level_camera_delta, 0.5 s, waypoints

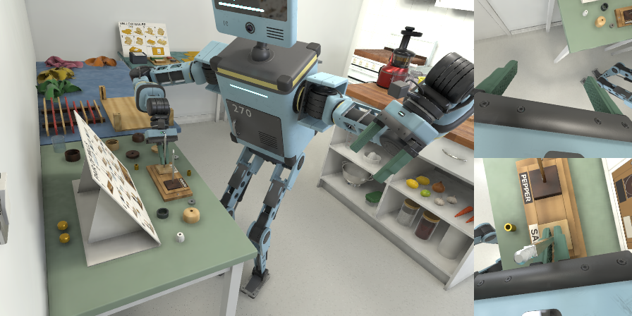R -209 619 1030, 22 84 -50, -87 -6 -48, 6. L 302 289 561, -51 86 -3, -6 0 100, 110. Base. Camera 678, 5 49 87, 99 -11 0

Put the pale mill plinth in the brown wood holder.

R499503497507500498494 L500500500 B500500500
